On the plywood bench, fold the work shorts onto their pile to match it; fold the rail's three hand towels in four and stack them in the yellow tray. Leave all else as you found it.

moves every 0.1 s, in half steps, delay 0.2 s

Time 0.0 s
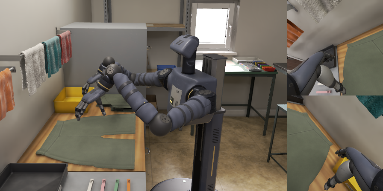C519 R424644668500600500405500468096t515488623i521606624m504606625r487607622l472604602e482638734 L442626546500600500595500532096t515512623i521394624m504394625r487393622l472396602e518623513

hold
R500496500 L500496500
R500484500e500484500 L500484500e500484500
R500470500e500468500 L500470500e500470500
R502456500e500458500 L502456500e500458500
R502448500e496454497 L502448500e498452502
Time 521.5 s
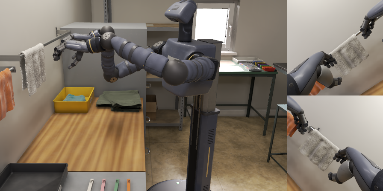C519 R408561593441578479426438474048t515516624i521578625m504578625r487579621l472580610e451602655 L414561544439579507579561491047t515484624i521422626m504422626r488421622l472419609e528561499

R445428476496508512500t500497500i500503500m500503500r500503500l500503500e484428496 L424430477502506514500t500503500i500497500m500497500r500498500l500497500
R440446479496506512500e490444497 L422444483502504514500r500498500
R440464481497506510500m500501500e495462493 L423464489500504512500m500499500l500499500
R440498479498504502500e499480496 L426496498499502504500
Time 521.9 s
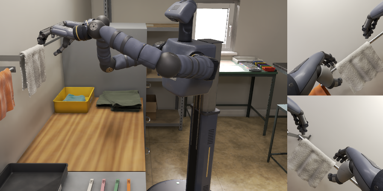C519 R397545588434573482430431480053t515513624i521581625m504581625r487582621l472584610e448588653 L400545539433573511572568489053t514487624i521419626m504419626r488419622l472416609e518557507

R438526481501502496500e497486506 L431526502499500496500
R445540486501500494500e497494510 L445542506499500492500
R459542492501500494500e499506508 L460544509499500494500
R480526495501500496500e502510502 L479524505498498498500
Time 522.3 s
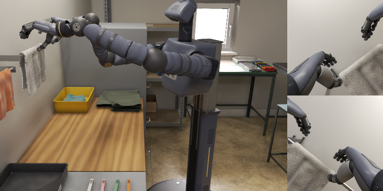C519 R384546584433573483430431482055t515512624i521582625m504582625r487582621l472584610e447584653 L385546538432573512572569488055t514488624i521418626m504418625r488418622l472416609e507558520

hold
hold
hold
hold
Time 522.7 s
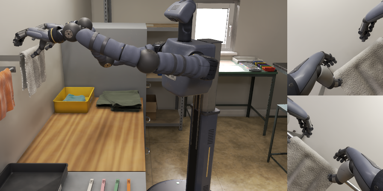C519 R381551583435574484428433482055t515512624i521582625m504582625r487582621l472584610e448585653 L381550539434574511573567488055t514488624i521418626m504418625r488418622l472416609e504559522

R498500502
L498500502
hold
L500500500
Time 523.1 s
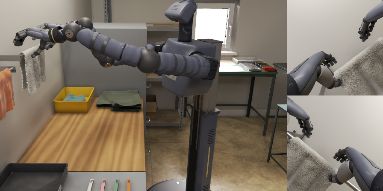C519 R380551583435574484428433482055t515512624i521582625m504582625r487582621l472584610e448585653 L381551539434574511573567488055t514488624i521418626m504418625r488418622l472416609e504559522

hold
hold
hold
R498502500t500503500i500499500m500499500r500498500l501498500 L500502502t501497500i500501500m500501500r500502500l500502500
R496506499t501509500i500496500m500498500 L498504502t501491499i499504499m500503499
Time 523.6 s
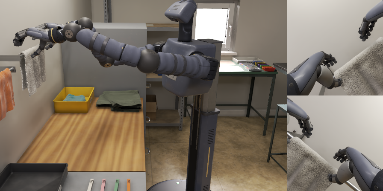C519 R381550583435574484428433482055t515512624i521582625m504582625r487582621l472584610e448585653 L381551539434574511573567488055t514488624i521418626m504418625r488418622l472416609e504559523

R494508499t500504500i500498500m500499500 L494508503t501496500i500502500m500501500
R492510501t500501500i500498500m500498500r500498500 L492508503t500499500i500501500m500502500r500502500l500502500
R492510501500500502500t500501500i500498500r500497500l500497500 L492508503t500499500i500501500m500501500r500503500l500502500
R494508501t500499500i500499500m500499500r500499500l500500499 L494508503500500502500t500501500i500501500m500501500r500501500l500501500
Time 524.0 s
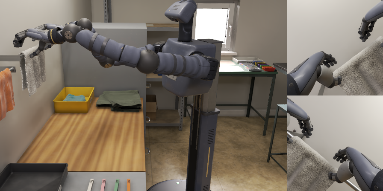C519 R379552583435574484428433482048t515517624i521579625m504580625r487580621l473583610e448586653 L379552540434574511573567488047t515483624i521421625m504420625r488420622l472418609e503559524

R494508499i500499500m500498500r500499500l500498500 L493508505t500497500i500502500m500501500r500501500l500501500
R494510499t500501500i500497500m500496500r500497500l500498500 L494508503t500499500i500503500m500503500r500503500l500503500
R492510499t500504500i500498500m500499500l500497500 L494508503t500497500i500502500m500501500
R492508501t500502500i500498500m500498500r500498500 L494510501t500501500i500502500m500502500r500502500
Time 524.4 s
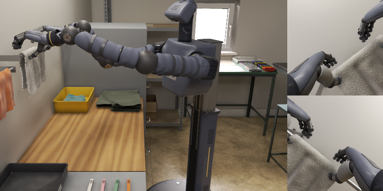C519 R378554583434574484429432482046t515517624i521577625m504578625r487578621l473580609e448587654 L378554541433574511573568488044t515481624i521423625m504422625r488422622l472420609e502561525

R494508501500500502500t500505500i500497500m500498500r500494500l500494500 L494510503t500496500i500502500r500505500l500505500
R494508501t500499500i500499500m500498500r501500500l500499500 L494508503500502502500t500501500i500501500m500500501r500501500l500501500
Rr500501500l500501500 Lm500501500r500499500l500499500
hold
